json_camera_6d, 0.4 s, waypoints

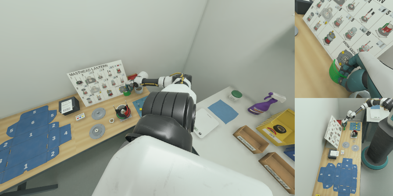R -162 -63 887, -16 68 71, -82 -49 28, 1, tips 15 39 124, 23 55 125, 6 55 125, -10 40 61, -21 39 55. Base. Head -69 54. Camera 1553, 0 -59 -81
{"arm": {"position": [-0.162, -0.063, 0.887], "rotation": [-0.541, 0.541, -0.644, -0.825, -0.491, 0.281], "gripper": 0.001, "thumb": [0.015, 0.039, 0.124], "index": [0.023, 0.055, 0.125], "middle": [0.006, 0.055, 0.125], "ring": [-0.010, 0.040, 0.061], "little": [-0.021, 0.039, 0.055]}, "base": [0.000, 0.000, 0.000], "head": [-1.196, 0.940]}

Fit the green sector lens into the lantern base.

{"arm": {"position": [-0.179, -0.044, 0.871], "rotation": [-0.764, 0.379, -0.523, -0.614, -0.676, 0.408], "gripper": 0.000, "thumb": [0.017, 0.053, 0.119], "index": [0.022, 0.048, 0.123], "middle": [0.006, 0.049, 0.122], "ring": [-0.010, 0.041, 0.057], "little": [-0.021, 0.041, 0.052]}, "base": [0.000, 0.000, 0.000], "head": [-1.195, 0.940]}
